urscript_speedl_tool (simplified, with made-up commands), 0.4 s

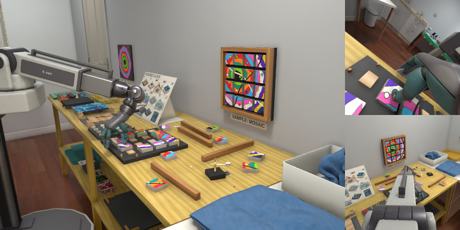R -260 438 1180, -4 100 -5, -84 -6 -54, 65, tips 15 9 121, 24 89 123, 6 89 123, -8 32 78, -18 32 71. Base. Camera 1289, -1 26 96, 100 4 0

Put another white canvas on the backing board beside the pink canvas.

speedl(in_tool([0.084, 0.015, -0.116, 0.02, 0.02, -0.34]), a=5)
rq_move(52)
set_thumb([0.003, 0.000, -0.001])
set_index([0.000, 0.000, 0.000])
set_middle([0.000, 0.000, 0.000])
set_ring([0.000, 0.000, 0.000])
set_little([0.000, 0.000, 0.000])
set_base([0.000, 0.000, 0.000])
